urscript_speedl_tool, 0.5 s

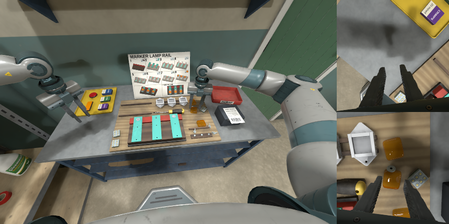R 172 524 501, 0 100 0, 99 0 -13, 50. L -416 429 340, 0 100 0, 53 0 85, 33. Base. Camera 577, 0 76 66, 100 0 0

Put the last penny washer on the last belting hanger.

speedl(in_tool([-0.001, -0.003, 0.019, 0.00, 0.00, -0.02]), a=5) # right
rq_move(149) # right
speedl(in_tool([0.000, 0.000, 0.000, 0.00, 0.00, 0.00]), a=5) # left
rq_move(189) # left
set_base([0.000, 0.000, 0.000])
